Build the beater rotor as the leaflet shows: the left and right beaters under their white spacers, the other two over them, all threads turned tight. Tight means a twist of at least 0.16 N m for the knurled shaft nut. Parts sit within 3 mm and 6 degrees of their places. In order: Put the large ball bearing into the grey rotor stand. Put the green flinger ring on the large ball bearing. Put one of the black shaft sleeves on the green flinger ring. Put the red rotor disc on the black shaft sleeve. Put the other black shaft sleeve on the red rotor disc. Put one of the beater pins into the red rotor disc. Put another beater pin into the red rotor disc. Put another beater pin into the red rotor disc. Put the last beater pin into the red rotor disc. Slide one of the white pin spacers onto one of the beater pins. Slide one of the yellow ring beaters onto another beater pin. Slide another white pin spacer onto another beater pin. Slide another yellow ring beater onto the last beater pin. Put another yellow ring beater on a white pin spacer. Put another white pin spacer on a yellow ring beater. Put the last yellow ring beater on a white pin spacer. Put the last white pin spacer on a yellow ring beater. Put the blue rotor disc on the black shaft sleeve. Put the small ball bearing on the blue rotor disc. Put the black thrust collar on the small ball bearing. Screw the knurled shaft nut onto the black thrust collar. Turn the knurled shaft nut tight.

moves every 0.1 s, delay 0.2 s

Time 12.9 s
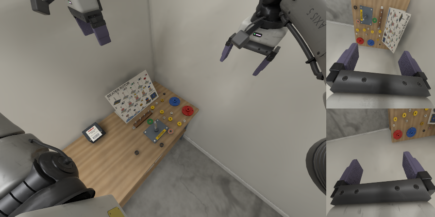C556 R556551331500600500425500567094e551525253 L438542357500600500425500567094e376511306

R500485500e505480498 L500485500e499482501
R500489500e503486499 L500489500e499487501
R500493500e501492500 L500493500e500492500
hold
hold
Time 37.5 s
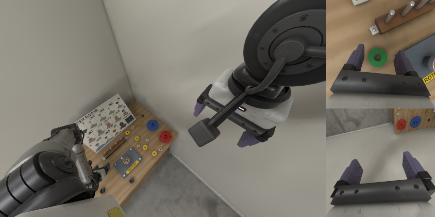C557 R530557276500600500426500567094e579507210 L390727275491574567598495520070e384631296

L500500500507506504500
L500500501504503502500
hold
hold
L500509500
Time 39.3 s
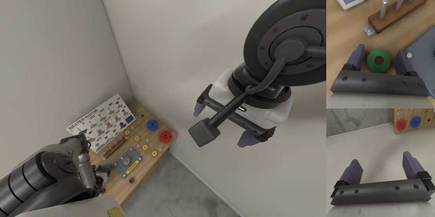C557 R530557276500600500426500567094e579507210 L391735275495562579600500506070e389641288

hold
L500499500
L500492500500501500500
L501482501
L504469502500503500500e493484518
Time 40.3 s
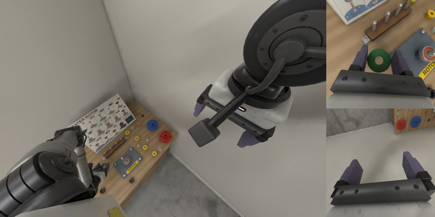C557 R530557276500600500426500567094e579507210 L395719276499562578600500501055e384632296

L534459510501506500500
L536461510501506500500
L539464511500506499500
L539467511500506499500
L541474512500506500500
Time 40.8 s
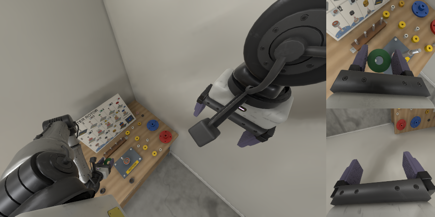C557 R530557276500600500426500567094e579507210 L411697281507562578600500490055e379620304

L541483511501506500500
L531497509
L517508504500503500500
L506510501
hold
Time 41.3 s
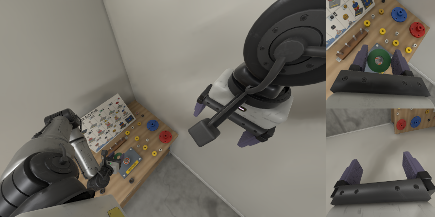C557 R530557276500600500426500567094e579507210 L431687286515561577598500481055e383619309

hold
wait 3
L499500499
hold
hold
hold
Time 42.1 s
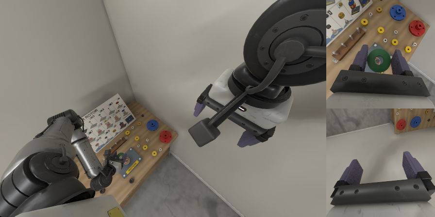C557 R530557276500600500426500567094e579507210 L432689286516562577598500480055e384619309

L499508500
L499516500e507508499
L500523499
L500524500
L500520500
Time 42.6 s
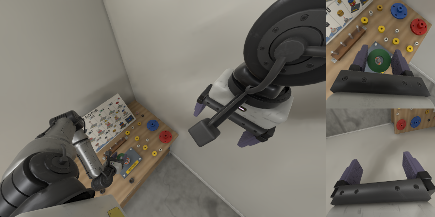C557 R530557276500600500426500567094e579507210 L432695286516562577598500480055e386622308

L499515500
L500518500
L500523499
L500528499
L500531499
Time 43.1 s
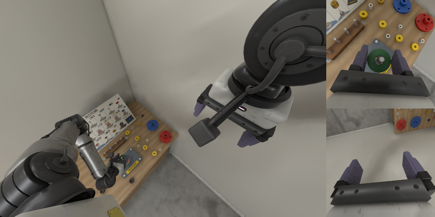C557 R530557276500600500426500567094e579507210 L431705286516562577598500480055e389627305

L500532500e513516492
L500531500
L500525500
L499517499
L500508500
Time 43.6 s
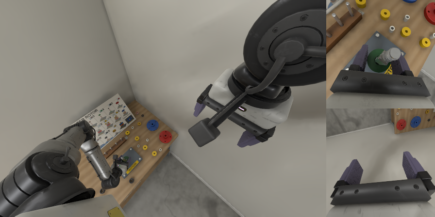C557 R530557276500600500426500567094e579507210 L432720286516562577598500480055e394634302

hold
hold
L499499500500500500512
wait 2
L500500500
hold
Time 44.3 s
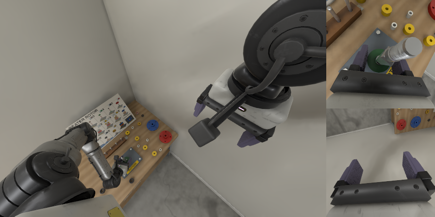C557 R530557276500600500426500567094e579507210 L431723286516562577598500480056e395636300

hold
L500499499
L499495494
L497489486
L495483478
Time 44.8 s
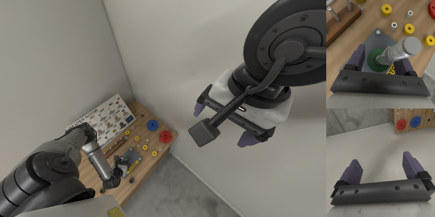C557 R530557276500600500426500567094e579507210 L431722285516562577598500480067e395636300

L494479473
L492478469500499500500
L488480467500498500500
L479489464500496500500e484506476
L470499463501493499500e474505464
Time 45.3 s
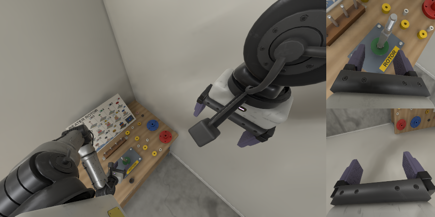C557 R530557276500600500426500567094e579507210 L427712272515562577598500481067e391637296

L463507462501492500500e471504457
L461512464500492500500e474502456
L461516467500492500500e480502459
L461519468500492500500
L463521469500493500500
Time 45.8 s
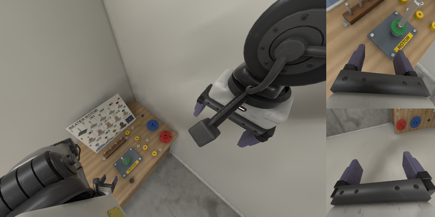C557 R530557276500600500426500567094e579506210 L410716253505561579600500494067e378639276

L467522473500493500500
L475520480500494500500
L485516488499496500500
L494510495499498500500
hold
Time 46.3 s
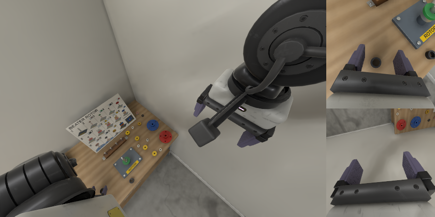C557 R530557276500600500426500567094e579507210 L395726241497561579600499505067e377642262

hold
hold
L501508500500500500479
L502517499
L502521499
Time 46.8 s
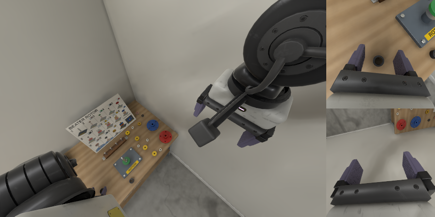C557 R530557276500600500426500567094e579507210 L394728241496562579600500505067e378643261

L500518500
L500511501
L501505500
L500501500
hold
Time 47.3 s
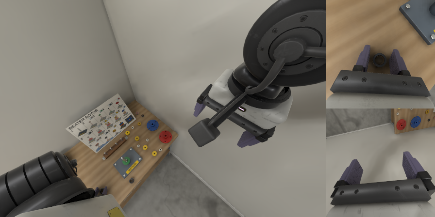C557 R530557276500600500426500567094e579507210 L395735241496562579600500505046e382646257

hold
hold
L500500500500500500479
hold
hold
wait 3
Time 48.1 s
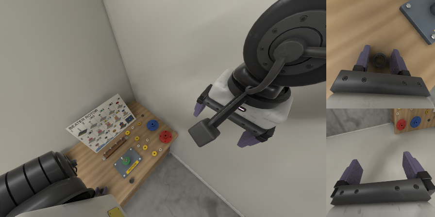C557 R530557276500600500426500567094e579507210 L395735241496562579600500506043e382646257

hold
hold
L501498500
L501490501
L503481504
L509471513
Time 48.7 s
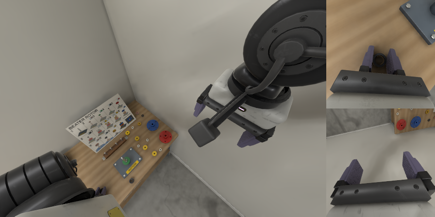C557 R530557276500600500426500567094e579507210 L395735241496562579600500506031e381645258

L518464524e490486534
L524461532
L526462534
L527462534e491481529
L528463536e490480525
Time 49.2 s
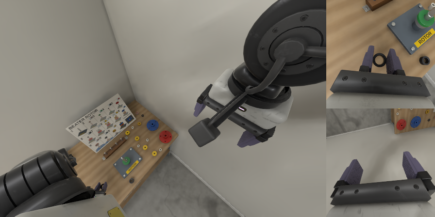C557 R530557276500600500426500567094e579507210 L403718251496562578600500506031e376638273

L528463537e492480524
L528464536e497482526
L528465536
L528466536
L528468536
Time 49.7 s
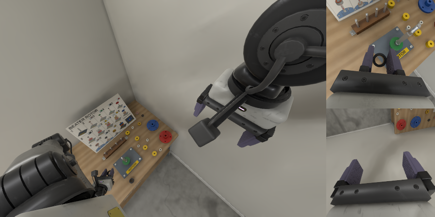C557 R530557276500600500426500567094e579506210 L417699269496562578600500506031e373628287

L527473535
L522488527
L514502517
L506506507
hold
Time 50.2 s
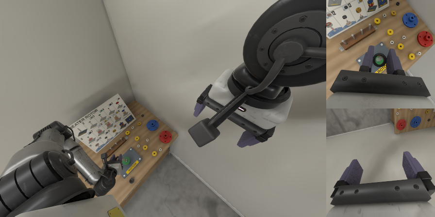C557 R530557276500600500426500567094e579507210 L430688285496562579600500506031e375624295

hold
hold
L501508499
L501516499
L501523499
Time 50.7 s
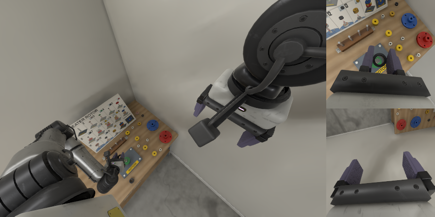C557 R530557276500600500426500567094e579507210 L430689286496562579600500506031e375624296

L500525500
L500521500
L500515500
L500515500
L500520500
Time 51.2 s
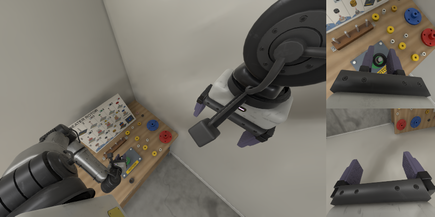C557 R530557276500600500426500567094e579507210 L431699286496561579600500506031e378628293

L500526499e509512496
L500530500
L500531500
L500529499
L500523499
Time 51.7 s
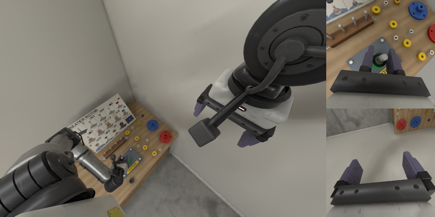C557 R530557276500600500426500567094e579507210 L431710286496561579600500505031e381633290

L500516500
L500508499
hold
hold
L500500499500500500523
